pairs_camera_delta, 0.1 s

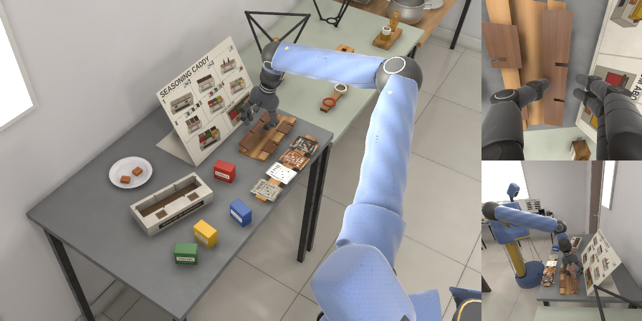R 61 -139 1921, -18 61 78, -85 -50 19, 44, tips 0 -34 177, 15 33 178, -15 33 178. Base. Camera 1333, 0 -69 -72

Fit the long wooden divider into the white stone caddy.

position x=+4 y=+7 z=+3 rotation rx=+0.1 ry=+0.0 rz=+0.1 grip=+1 thumb thumb_x=+0 thumb_y=+1 thumb_z=+0 index index_x=+0 index_y=+0 index_z=+0 middle middle_x=+0 middle_y=+0 middle_z=+0 | base forward=+0 left=+0 turn_left=+0.0
